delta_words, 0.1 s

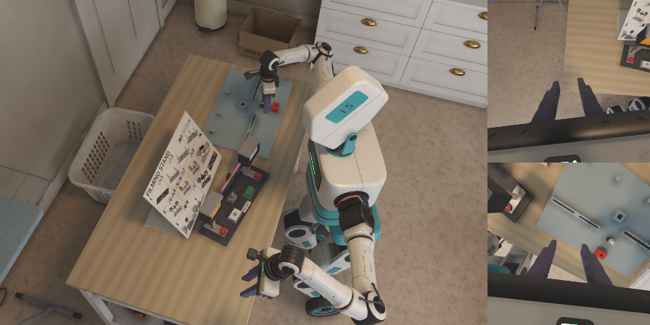R 118 1565 1351, 0 100 -1, -9 1 100, 52. L 29 1400 500, -43 90 4, 11 0 99, 39. Base. Camera 1780, 1 83 56, 100 -2 0

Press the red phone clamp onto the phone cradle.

R right 22 down 20 away 56 cw 8 L right 0 tipaway 0 B500500500
